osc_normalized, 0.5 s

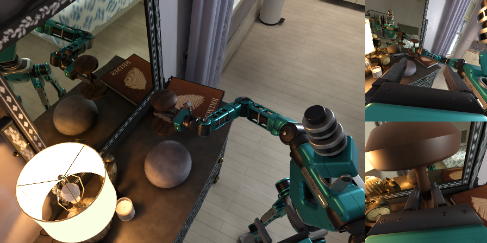R 515 -530 264, 64 -75 -17, -76 -65 -1, 27. L 337 85 442, 7 -99 -7, -100 -7 2, 94. Camera 691 308 1326, -18 -57 -80, -96 30 1

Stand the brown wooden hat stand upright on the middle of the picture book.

[-0.355, -0.597, -0.276, 0.003, 0.005, -0.279, 0.98, 0.000, 0.000, 0.000, 0.000, 0.000, 0.000, -1.00]
